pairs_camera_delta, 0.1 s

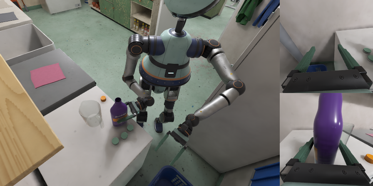R -141 135 820, -89 36 -29, -46 -71 54, 80. L 115 299 649, -68 69 -24, -72 -57 39, 80. Camera 829, 7 -63 -78

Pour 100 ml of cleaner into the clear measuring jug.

R: position x=-1 y=+0 z=+0 rotation rx=+0.1 ry=-0.1 rz=-0.1 | L: position x=+0 y=+0 z=+0
